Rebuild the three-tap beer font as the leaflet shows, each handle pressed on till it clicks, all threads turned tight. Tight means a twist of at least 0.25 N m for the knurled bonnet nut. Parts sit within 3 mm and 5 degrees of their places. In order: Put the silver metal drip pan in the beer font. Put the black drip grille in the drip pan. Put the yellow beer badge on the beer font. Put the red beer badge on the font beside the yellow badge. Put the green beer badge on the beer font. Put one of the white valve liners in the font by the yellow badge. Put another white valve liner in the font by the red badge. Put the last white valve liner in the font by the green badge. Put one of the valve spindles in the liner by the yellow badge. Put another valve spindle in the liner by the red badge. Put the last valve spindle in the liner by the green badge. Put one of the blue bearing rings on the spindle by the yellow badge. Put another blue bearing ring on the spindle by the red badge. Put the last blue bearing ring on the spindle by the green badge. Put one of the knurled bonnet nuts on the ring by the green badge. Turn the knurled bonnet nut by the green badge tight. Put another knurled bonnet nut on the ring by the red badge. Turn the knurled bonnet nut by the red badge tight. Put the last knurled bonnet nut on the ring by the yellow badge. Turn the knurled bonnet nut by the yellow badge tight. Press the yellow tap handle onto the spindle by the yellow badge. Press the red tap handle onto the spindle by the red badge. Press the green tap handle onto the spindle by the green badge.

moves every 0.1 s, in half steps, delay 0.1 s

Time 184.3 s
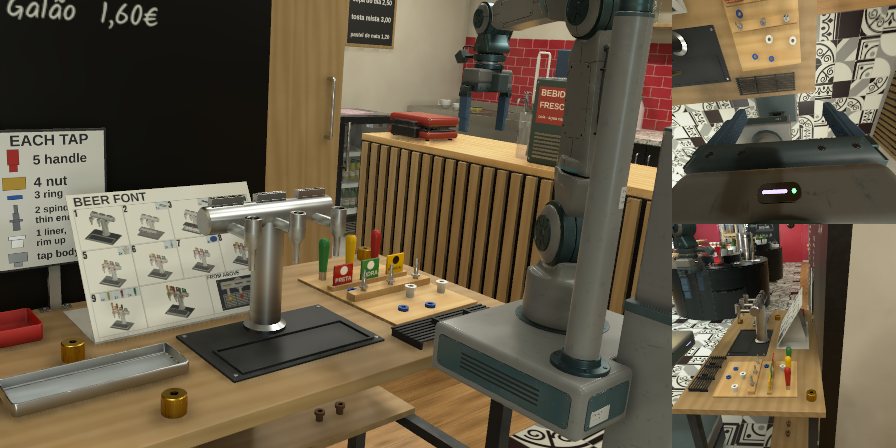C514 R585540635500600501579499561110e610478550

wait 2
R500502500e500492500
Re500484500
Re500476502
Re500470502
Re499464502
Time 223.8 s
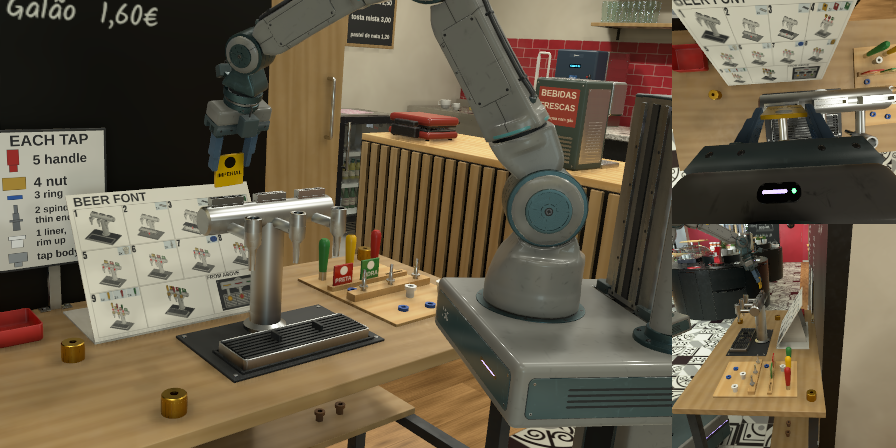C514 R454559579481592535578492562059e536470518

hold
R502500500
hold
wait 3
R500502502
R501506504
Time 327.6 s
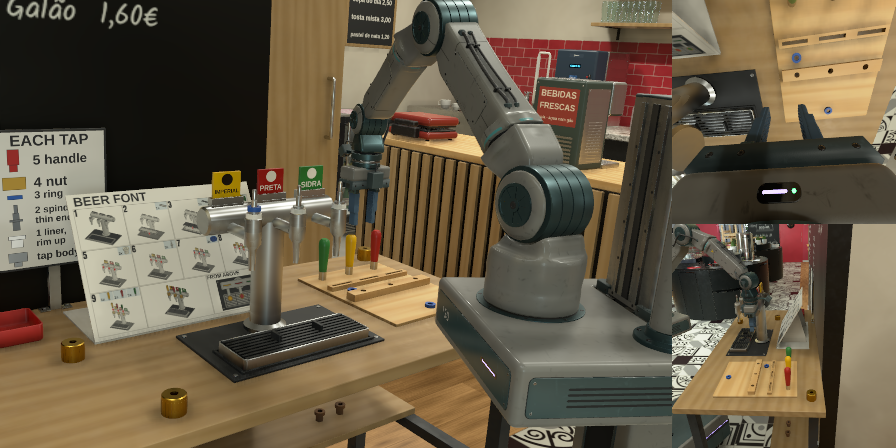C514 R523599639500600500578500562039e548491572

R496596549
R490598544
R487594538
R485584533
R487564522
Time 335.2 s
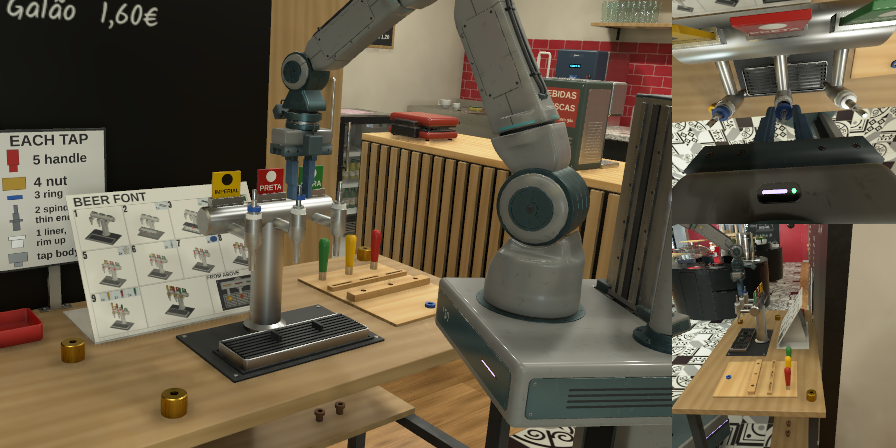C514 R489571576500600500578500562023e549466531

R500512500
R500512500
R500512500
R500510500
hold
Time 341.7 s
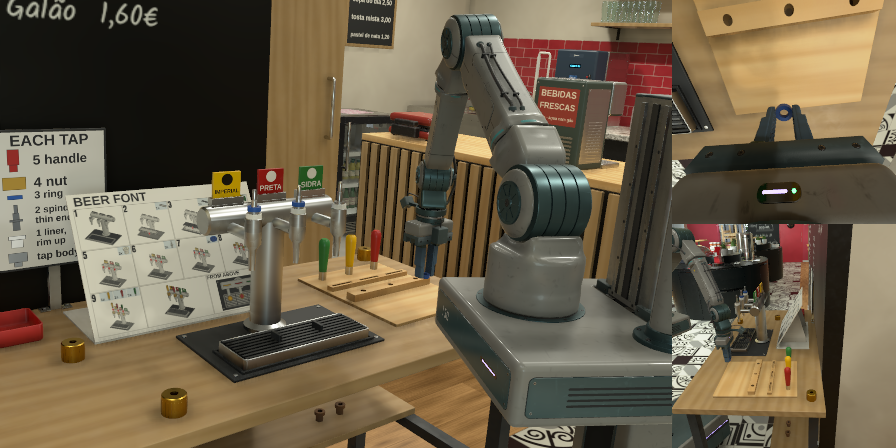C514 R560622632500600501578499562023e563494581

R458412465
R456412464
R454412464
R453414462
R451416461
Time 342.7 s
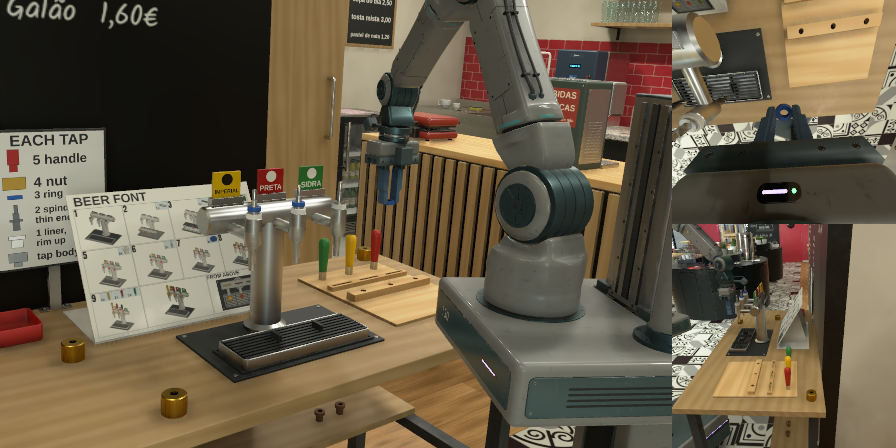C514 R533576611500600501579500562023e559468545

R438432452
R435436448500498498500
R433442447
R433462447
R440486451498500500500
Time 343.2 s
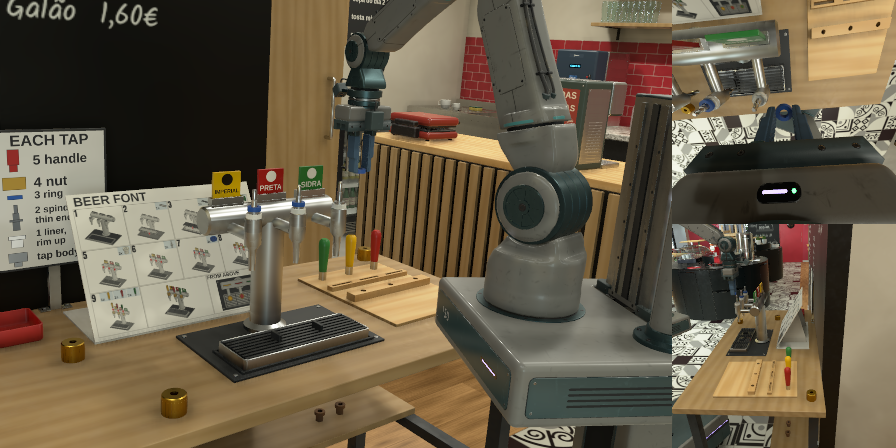C514 R516559598500600501578499562023e560463532

R459510467
R479526483
R492522494
hold
R500500500
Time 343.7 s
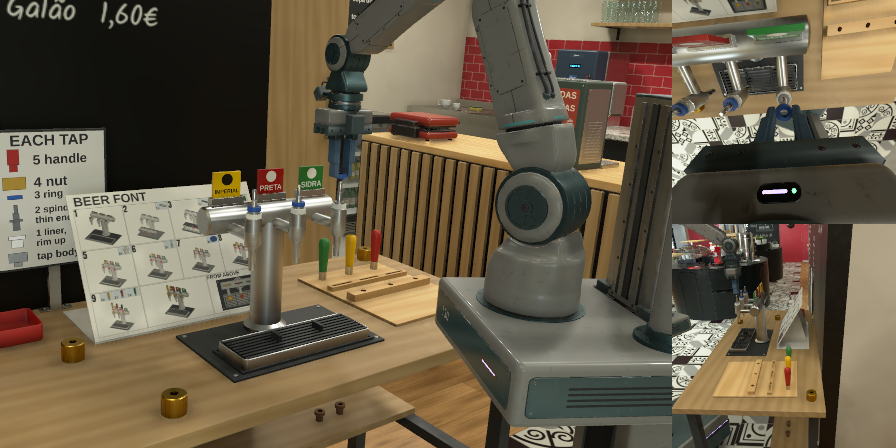C514 R508562592500600500578500562023e557463531

hold
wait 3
R500502500
R500506500
R500510500
R500512500
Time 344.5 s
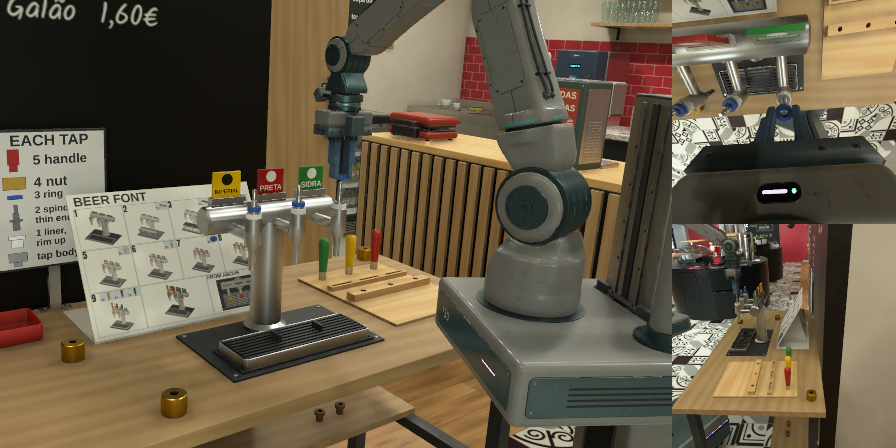C514 R508563592500600500578500562023e557463531

R502512500
R502512500
R502512500
R500510500
R500510500
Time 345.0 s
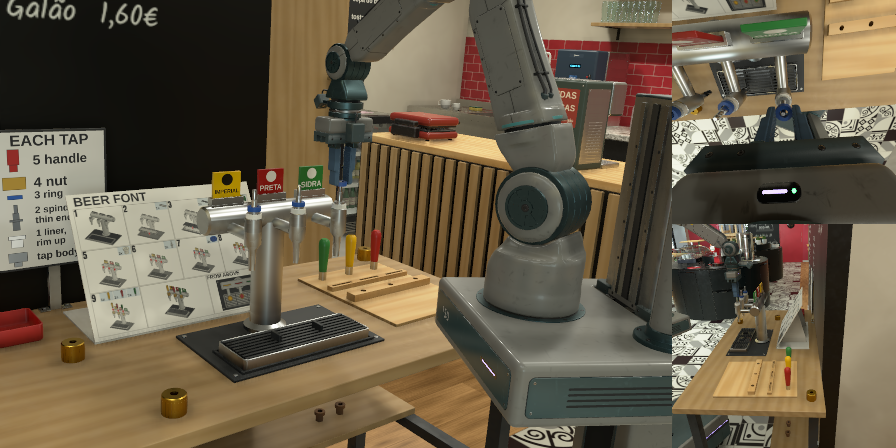C514 R508566592500600500578500562023e556464532

R500512500
R500512500
R500512500
R500512500
R500512500
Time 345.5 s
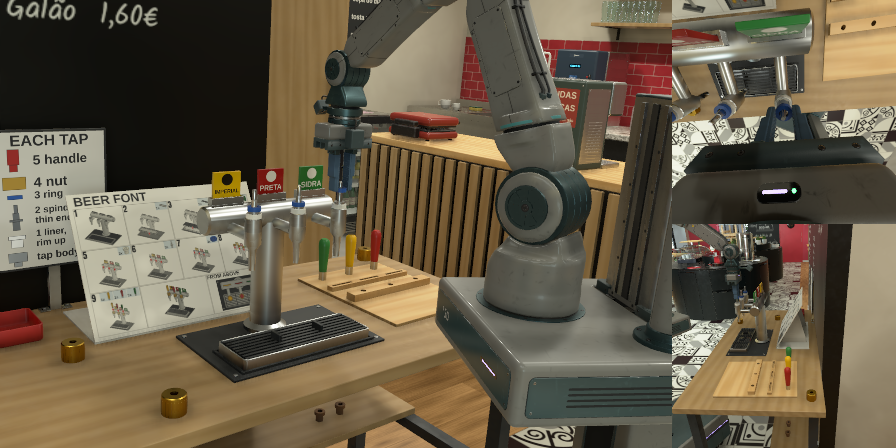C514 R508569592500600500578500562022e555464533

R500512500
R500510500
R500510500
R500512500
R500512500
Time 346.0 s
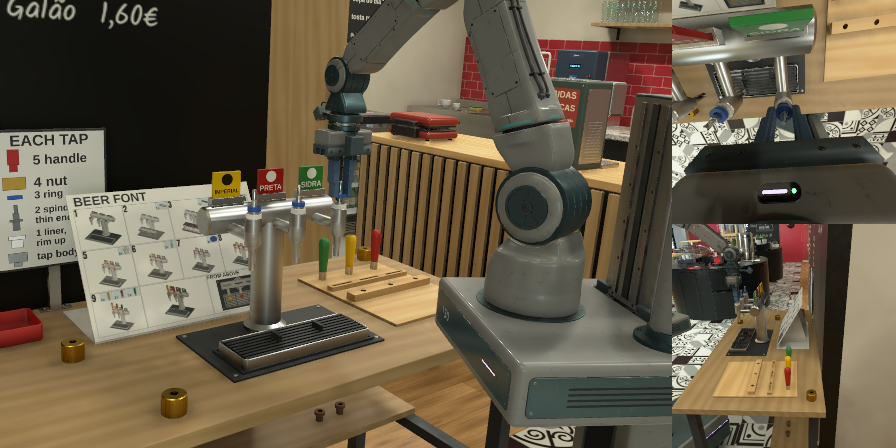C514 R508572592500600500578500562022e554465534

R500512500
R500508500
R500504500500502500500
hold
hold
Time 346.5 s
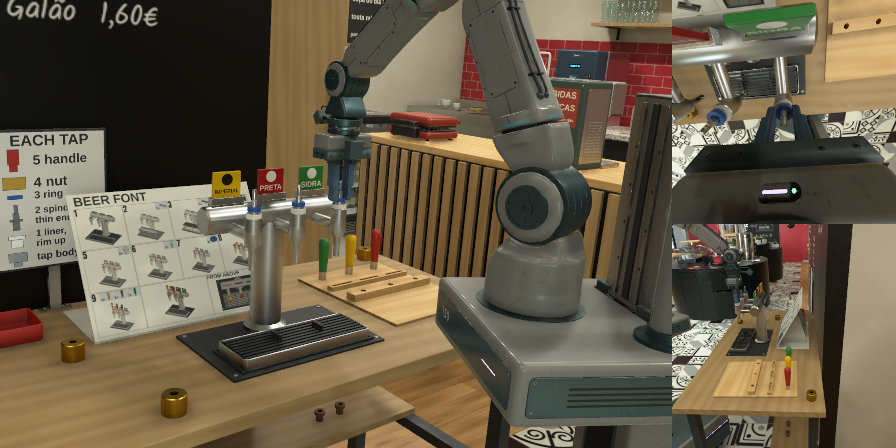C514 R508574592500600501579500562022e553465535

R500500500
hold
hold
hold
R500500500500500500511
hold
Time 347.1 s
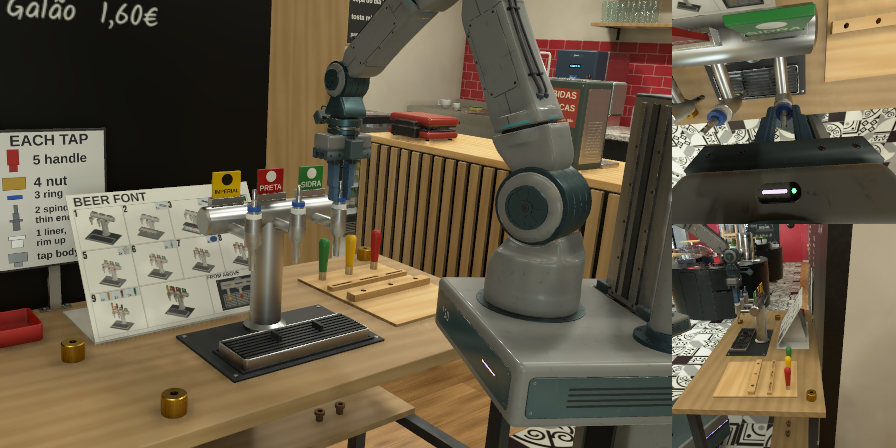C514 R508574592500600501579500562022e553465535

hold
hold
hold
hold
R500476500
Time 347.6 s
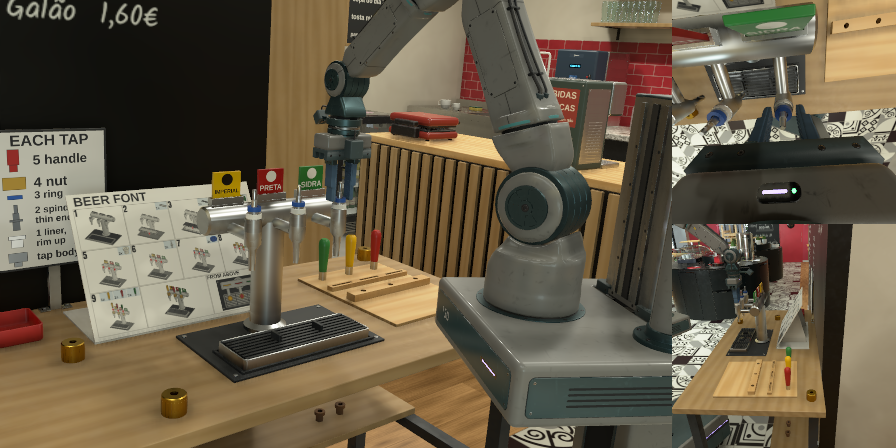C514 R508574592500600501579500562033e553465535

R499448496
R496430476
R490430451500498500500
R480454422
R475486401500496498500
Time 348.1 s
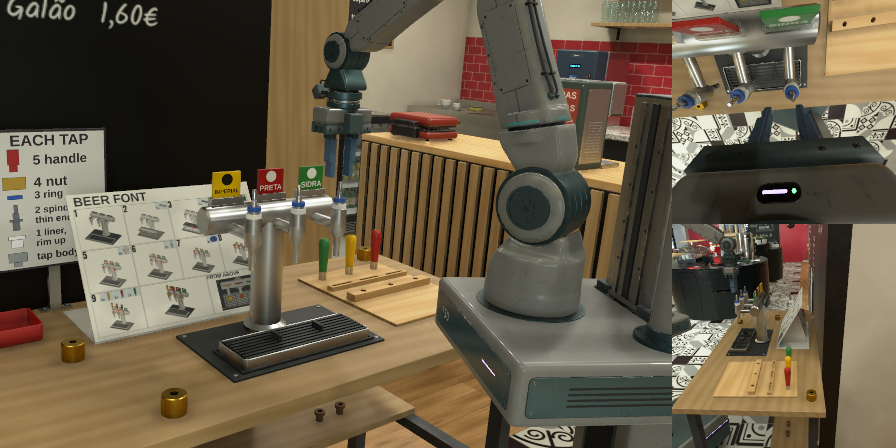C514 R506559585500600501578500562033e559462528

R473508393500494498500
R473516393500494500500
R474522395500494500500
R476528395498494500500
R474534395498494500500
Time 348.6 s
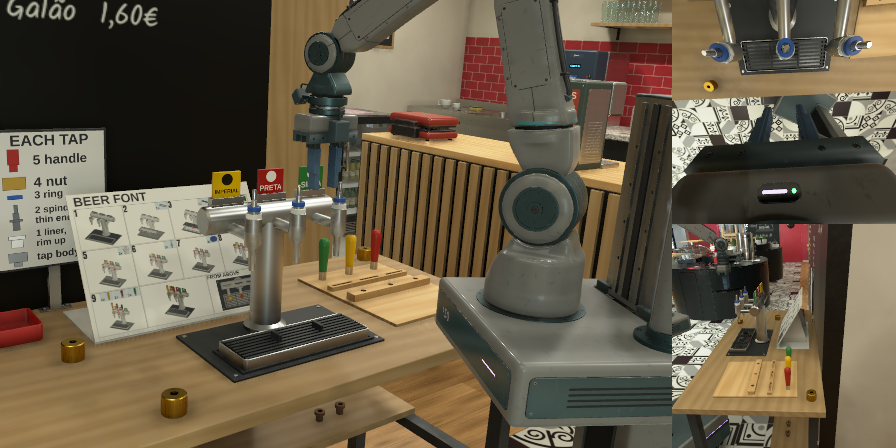C514 R499563556500600501575499566033e564459518

R474536397498494500500
R475538399500494500500
R475542401500494500500
R475546401498494500500
R478548403498494500500
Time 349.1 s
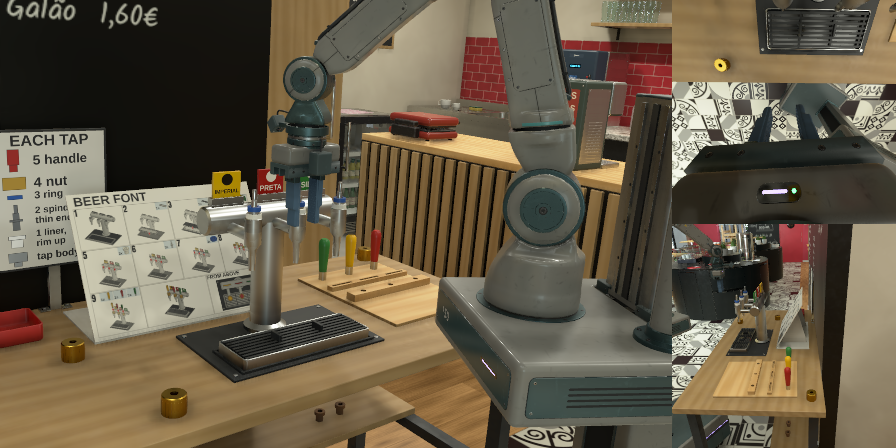C514 R492573529500600501571499570033e560460514

R478552404498494500500
R477556407500494500500
R478562411500494500500
R478566413
R480572419498496500500
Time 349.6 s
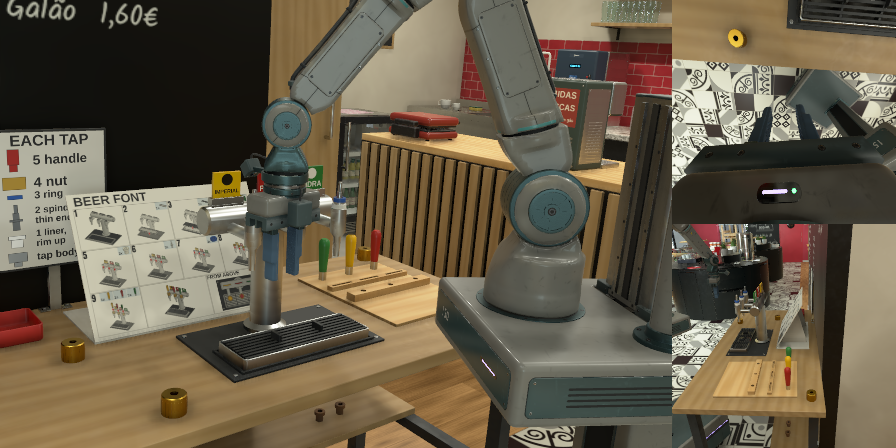C514 R485589504501600501567499574033e546464509

R481576426
R485582440e429544472
R488582453e434546473
R493566473e448538480
R497546488
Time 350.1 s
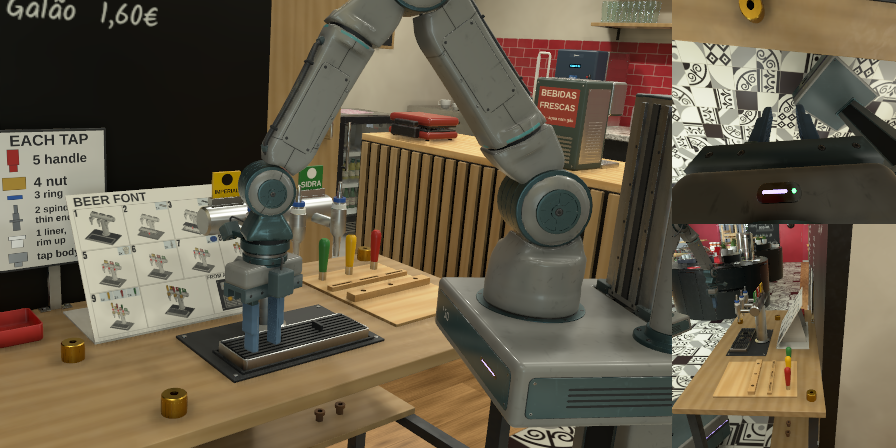C514 R481610488501600500566499575033e526475502

R500524498
hold
hold
hold
hold
B501500499
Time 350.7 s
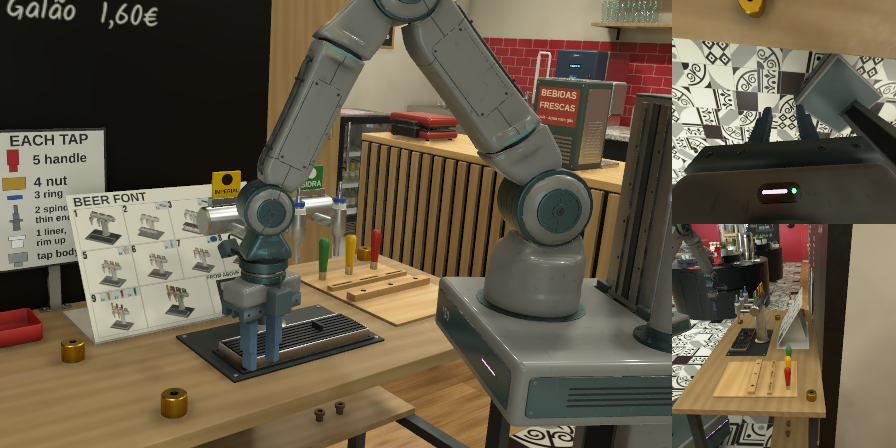C514 R480614487500600500566500575033e522479500

B509500493
B523500482
B539499469
B550498461
R499502502 B553498459
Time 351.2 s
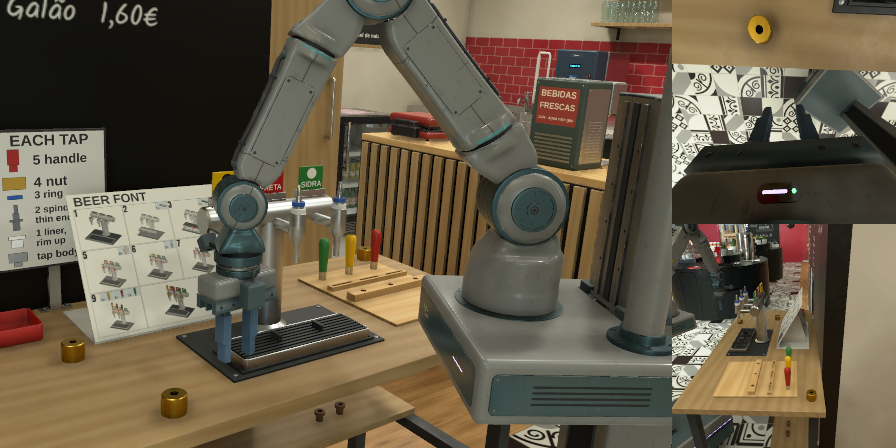C514 R468614493500600500571500571033e512479502

B549498463
B540499470
B525499481
R501498498 B510500494
hold
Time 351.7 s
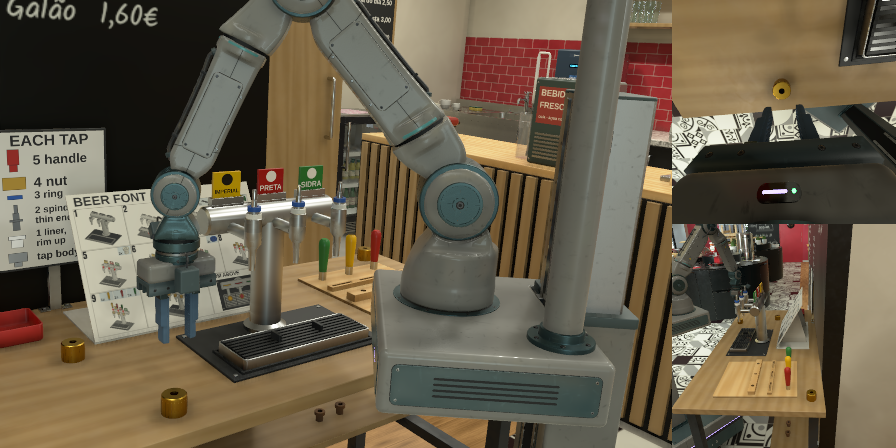C514 R446615506501600500578500562033e489479512

hold
hold
hold
hold
R498508500500500500523 B500500500
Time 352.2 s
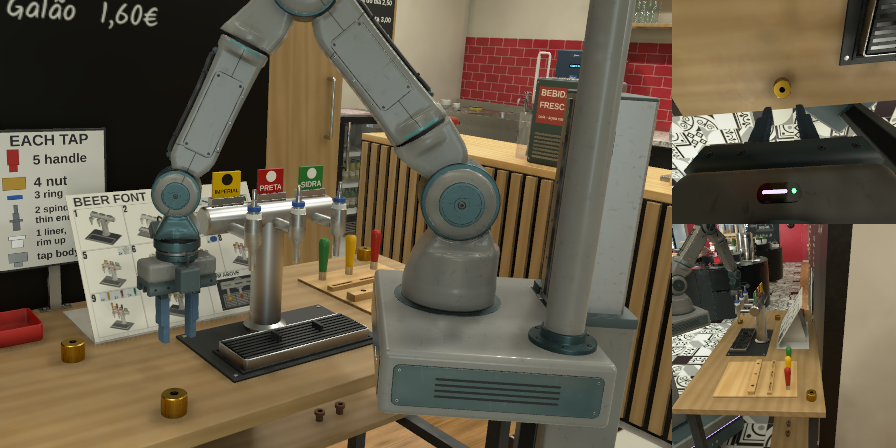C514 R446614505500600500578500562033e489479511

R494522501
R492552500
R494574500500500502500
R498570500
R500548502
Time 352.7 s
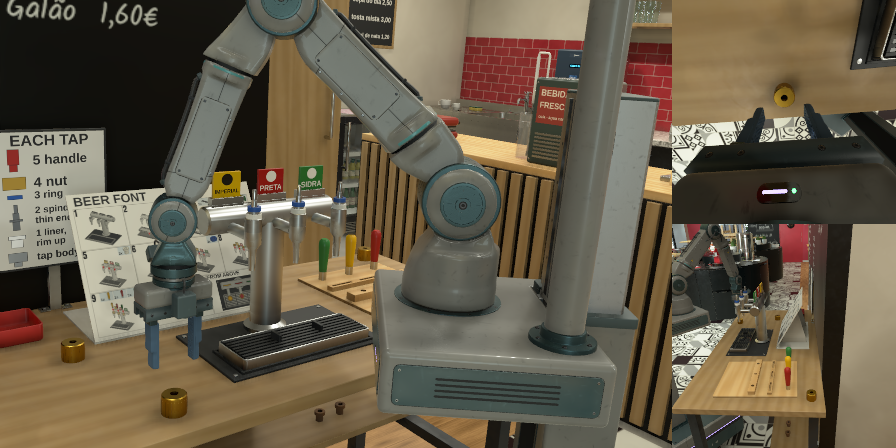C514 R445626506500600500578500563056e482486510

R500524500
hold
hold
hold
hold
R500518500
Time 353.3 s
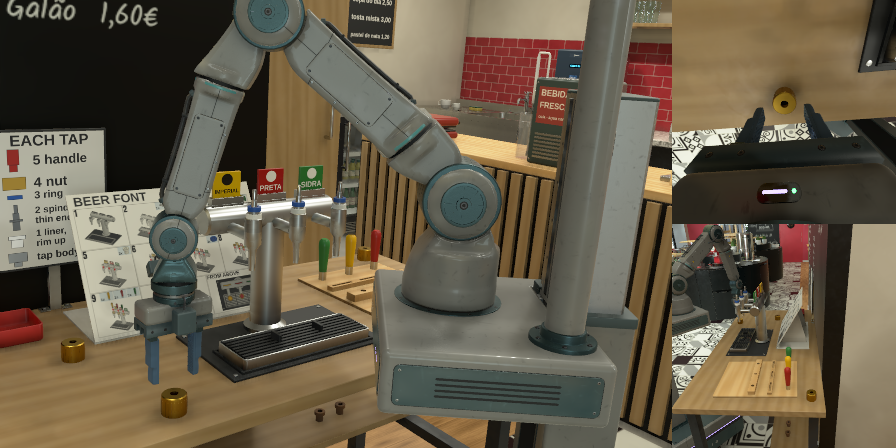C514 R445631506499600500578500563056e477491509

R502536500
R500544500
R500544502
R502538501
R502530500
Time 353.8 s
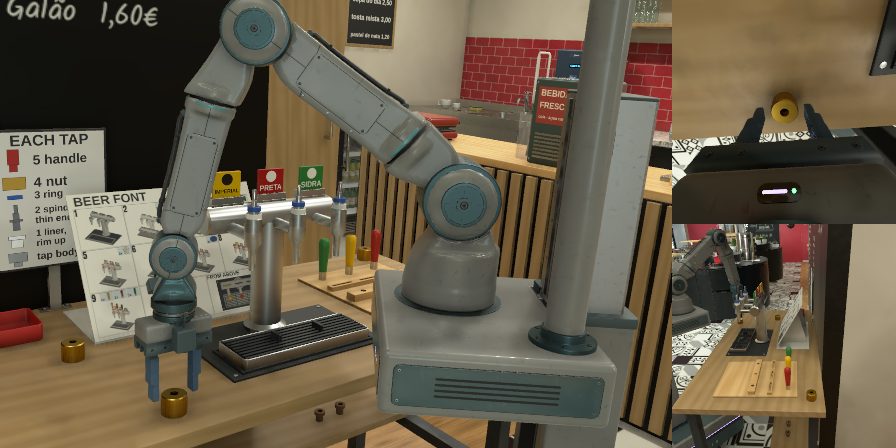C514 R445639506500600500578500563056e472497509

R500516500
hold
hold
R500500500500500500460
R500500500500500500460
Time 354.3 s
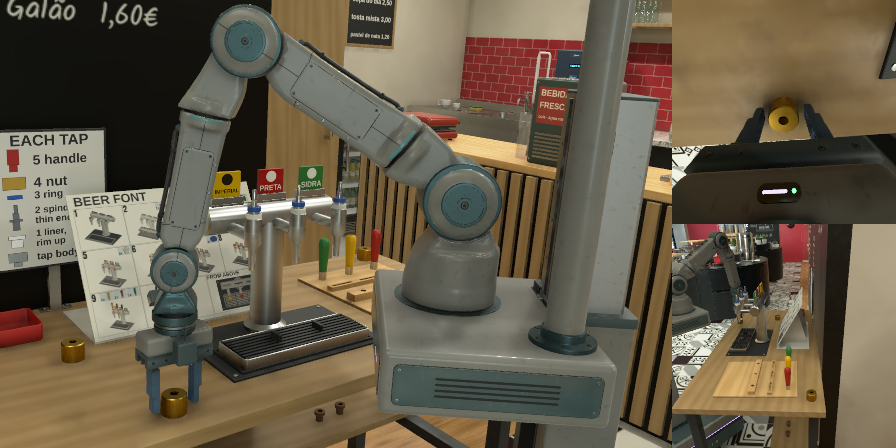C514 R445643506499600500578500563056e470500508

R500500500500500500460
R500500500500500500490
R500500500500500500490
R500500500500500500490
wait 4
R505474505
R511446512
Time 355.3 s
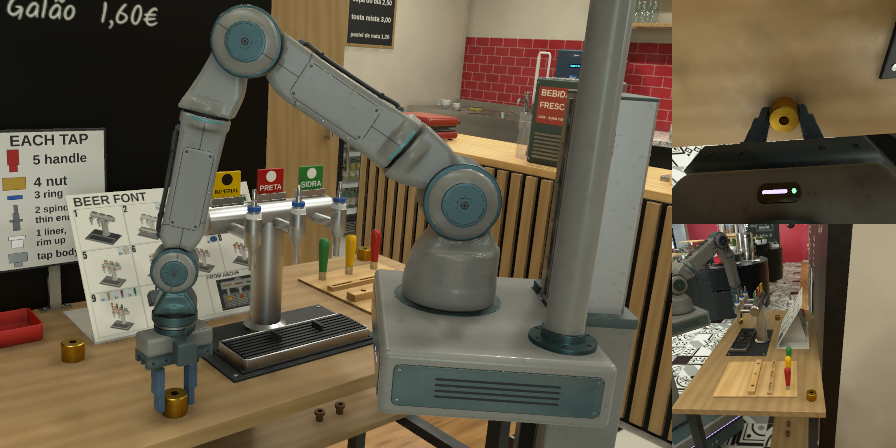C514 R445643506500600500578500563040e470501508

R525422527
R538412544
R546410552
R549414556
R550416558
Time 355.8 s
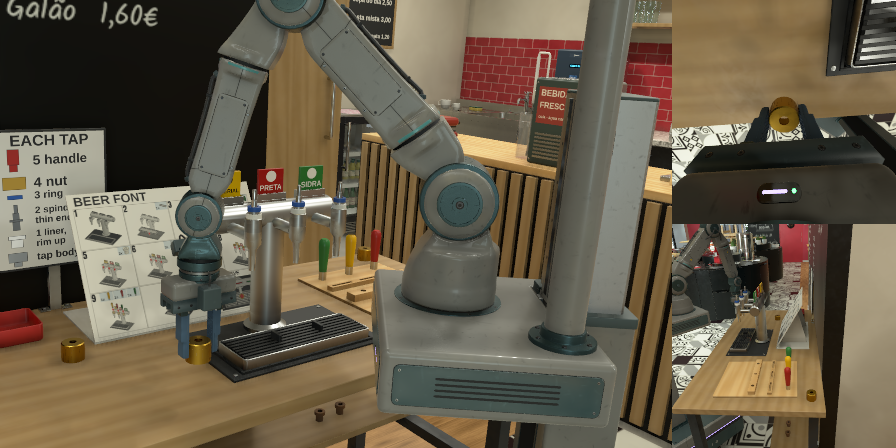C514 R454622515499600500578501562040e485483515

R550416560
R550418560
R552420559e599450527
R552420561e600456514
R551420563
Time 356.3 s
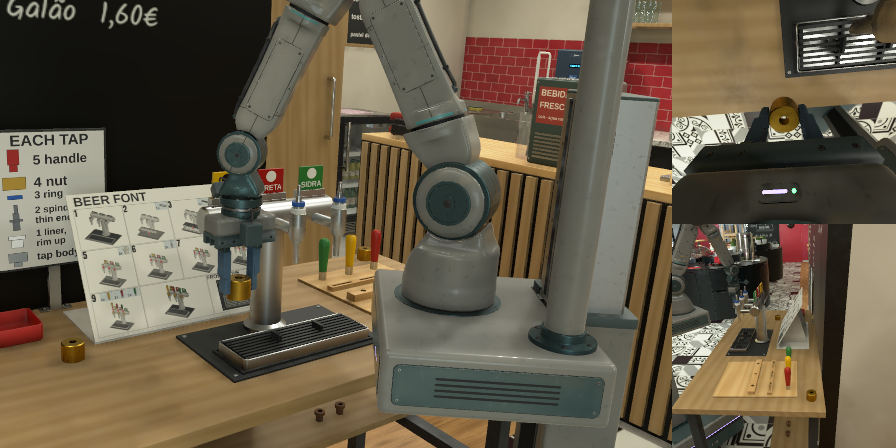C514 R468600531499600500578500562040e510467524

R551422563
R552424565
R552424567
R552424567
R552426567
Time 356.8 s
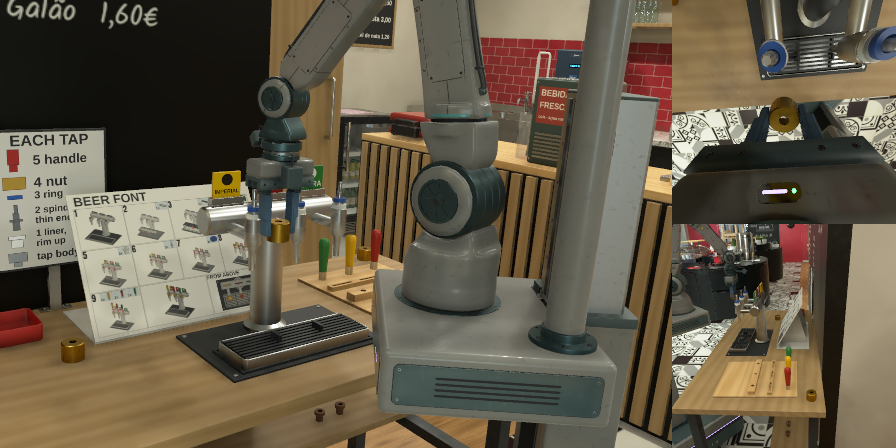C514 R483579548499600500578501562040e535458519

R551428572
R552432576
R552434578
R551438580
R550444584
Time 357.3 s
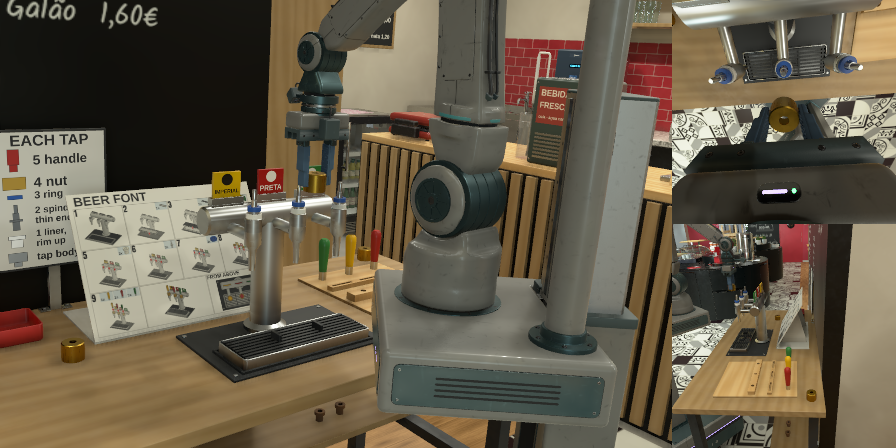C514 R497560567499600500578501562040e547457511

R548460591500498500500
R542480595
R523520583
R505552563
R496560534
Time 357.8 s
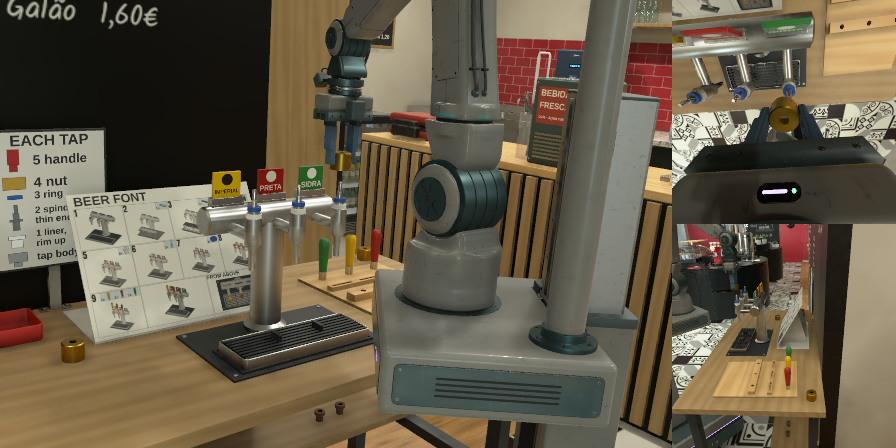C514 R507557590500600499578501563040e544457519

R499546511
R500524498502502501500
R500508498
hold
hold
hold
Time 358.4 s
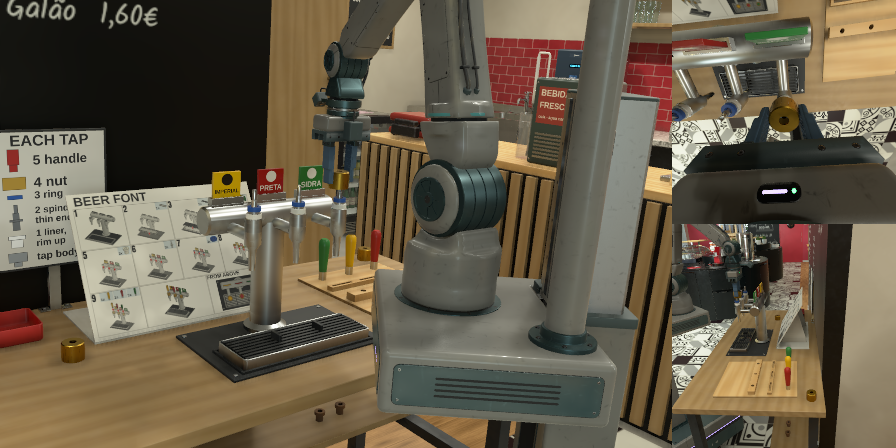C514 R507565592499600500578500562040e540459526

hold
hold
R505500495
R508500490500500498500
R506500492
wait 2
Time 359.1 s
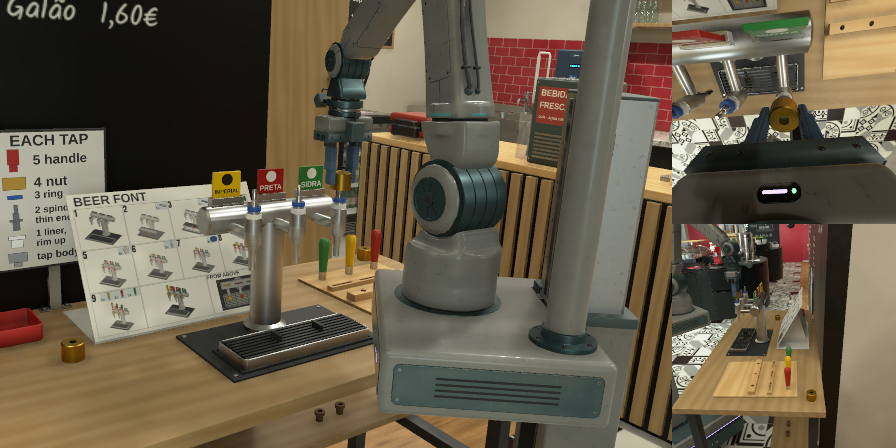C514 R508565591500600500578500562040e540458525

hold
hold
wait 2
R501500498500480500500
R501504498500448500500
R502508500500426502500
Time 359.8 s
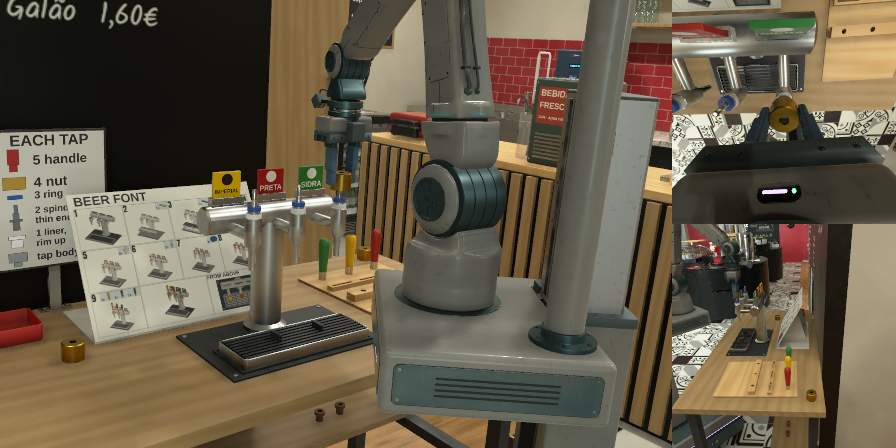C514 R508566591500600500571500571040e540458525

R500510500500418502500
R500508500500416500500
R500508500502416500500
R500508500502416500500
R502508500500416500500
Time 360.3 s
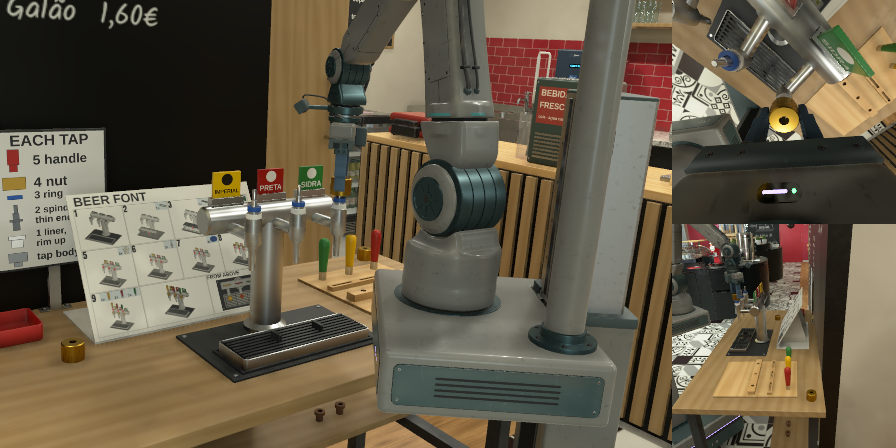C514 R508568591500600501502499600040e540459526

R502508500500416500500
R500510500500416500500
R500510500500414500500
R500508500500414500500
R500508500500416500500
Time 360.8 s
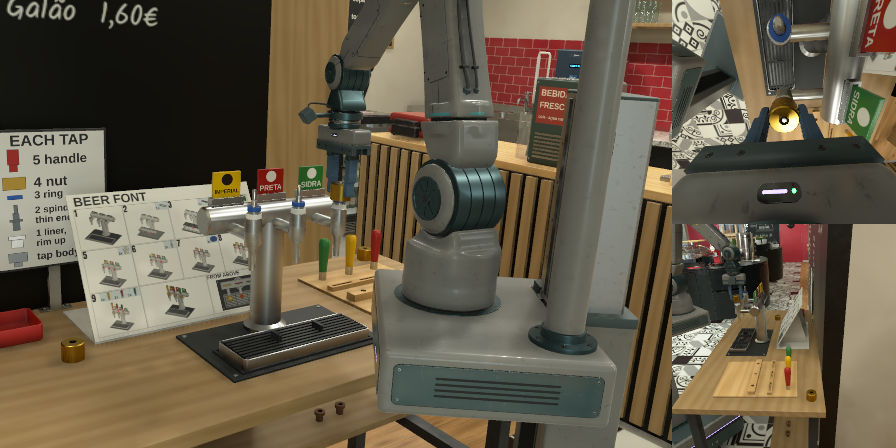C514 R509571591500600500430500571040e540459528

R500508500500416500500
R500508500500416500500
R500508500500416502500
R500510500500436502500
R500510500500468500500
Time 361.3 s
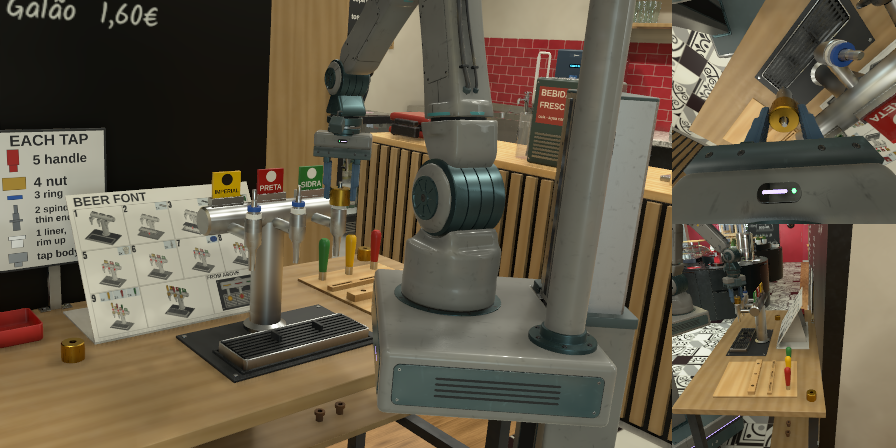C514 R509574591500600500400500503040e540459530

R500510500
R500510500
R502508500
hold
hold
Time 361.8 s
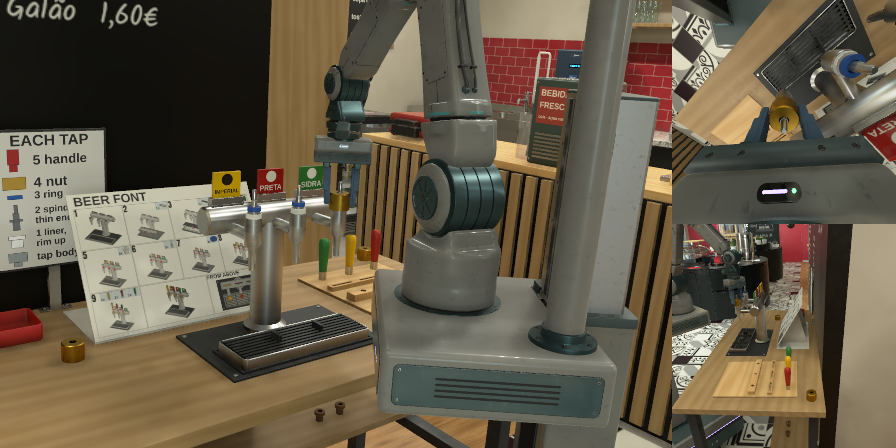C514 R508576591500600500400500494040e539460531

R500500502
hold
hold
hold
R500500500
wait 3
R502502501500550500500
R502502501500600500500
R502504501500620500500
R502504501500622500500
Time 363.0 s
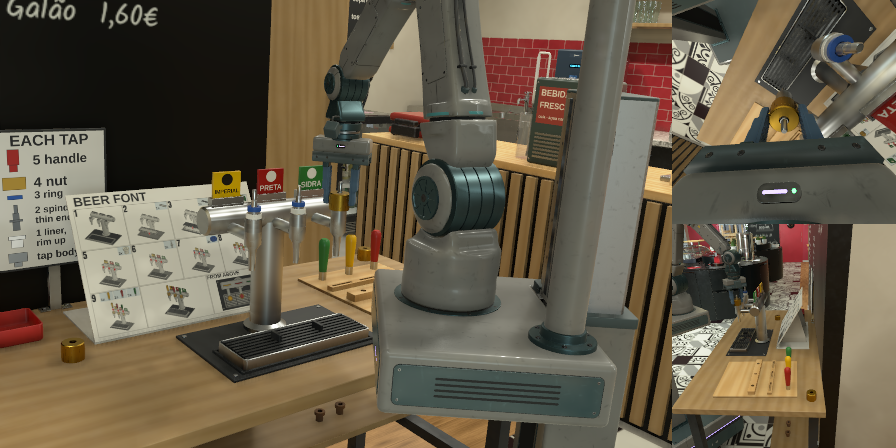C514 R508576591500600500404500530040e538460531

R502504501500622498500
R502504501500622498500
R502504501500624498500
R504504501500624498500
R504504501500622498500
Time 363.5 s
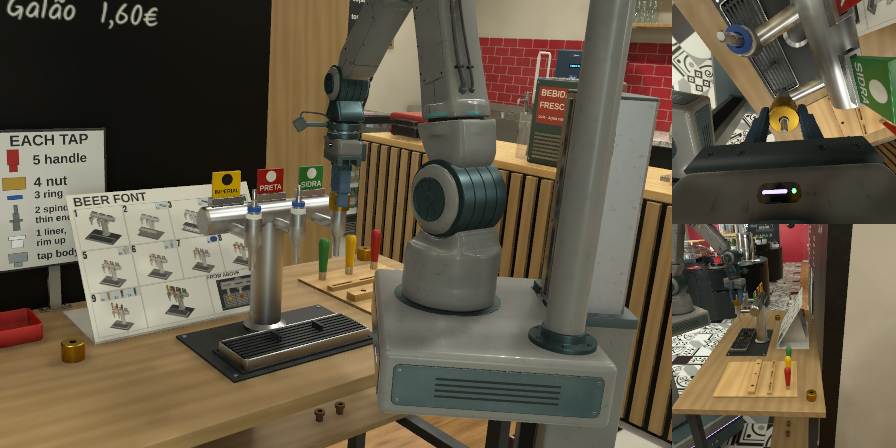C514 R508576591500600500485500599040e536460530

R504504499498622499500
R504504499498622499500
R504504499498622499500
R504504499498622500500
R502504500500622500500
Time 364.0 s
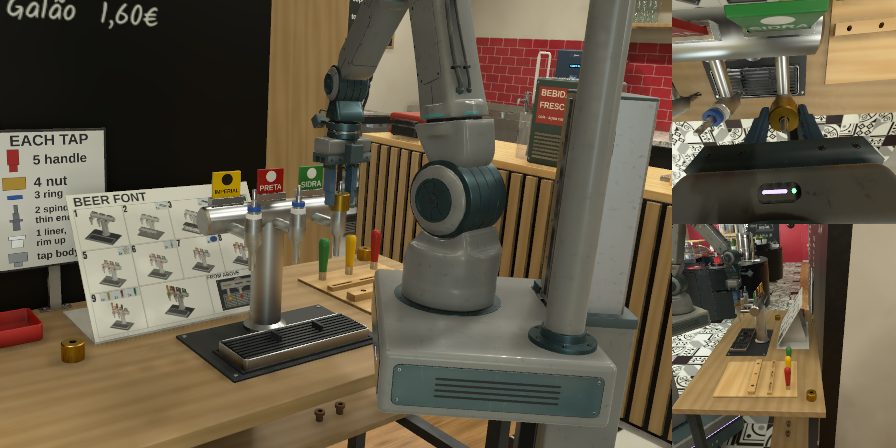C514 R508576591500600501583500556040e534460529

R502504500500624500500
R502504500500624500500
R502504500500622500500
R502504500500622500500
R502504500500622500500
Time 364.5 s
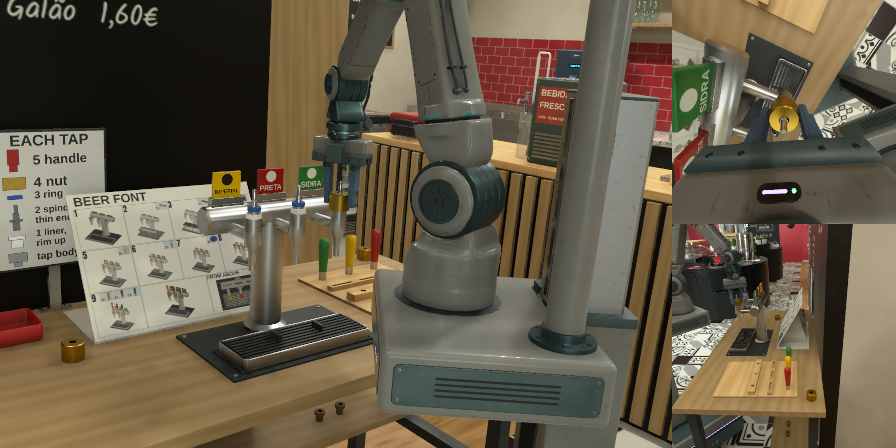C514 R509576591500600501586500449040e532460528

R502504500500622500500
R500504500500622500500
R500504500500622500500
R500504500500622500500e489502499
R500504500500624500500
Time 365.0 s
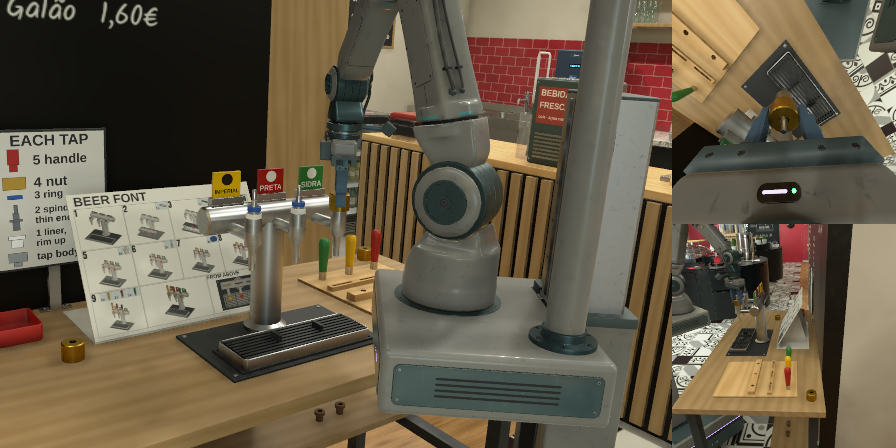C514 R509576591500600500492500400040e528461526

R500504500500624500500
R500504500500606500511
R500504502500522500500
R500502502498432500500
R500500500500388500500
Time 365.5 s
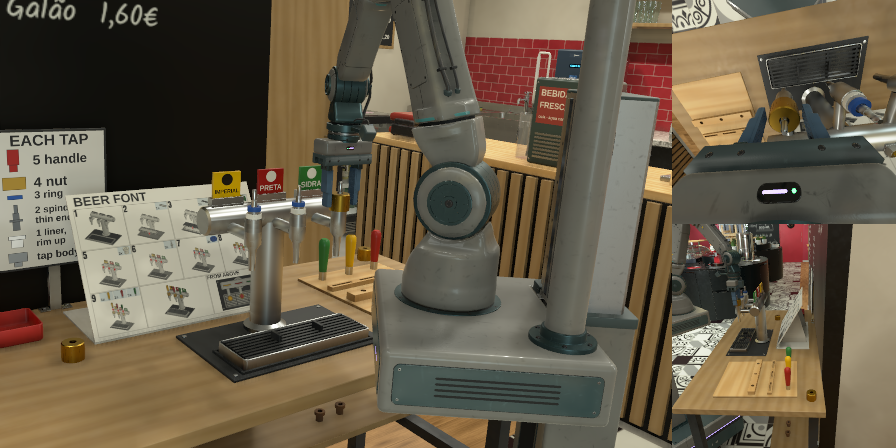C514 R509577591500600500421500439051e526461525

R500500500500380500500
R500500500500378500500
R500500500500378500500
R500500500499380502500
R500498500499380502500
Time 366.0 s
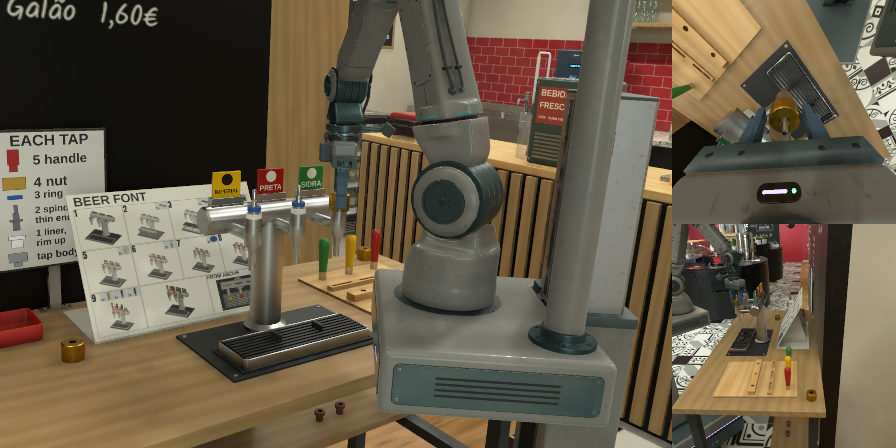C514 R509577591501600500518500402051e529461527

R500500502500380500500
R502500500500380500500
R500500500500378500500
R500500500500378500500
R500500500500380500500
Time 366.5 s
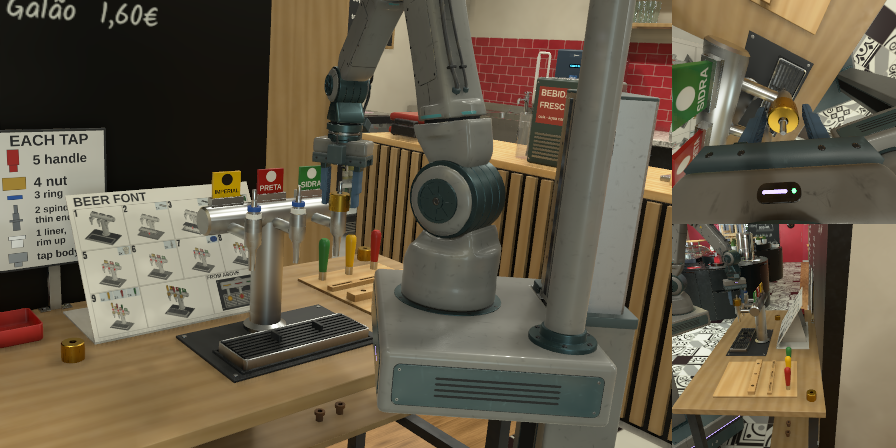C514 R509576591500600500596500473051e532460529

R500500500500380500500
R500500500499380502500
R500500500498380500500
R500500500500380500500
R500500500500378500500
